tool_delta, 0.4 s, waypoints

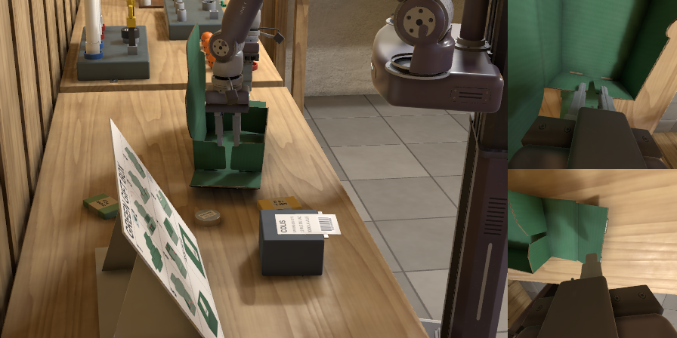R -8 686 2031, 0 98 -21, -21 21 95, 0. L -44 686 1657, 2 100 -1, 100 -3 -5, 26. Base. Camera 1568, 1 42 91, 100 -2 0

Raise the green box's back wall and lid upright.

R488548545500500529500 L500502512499500500502 B500500500
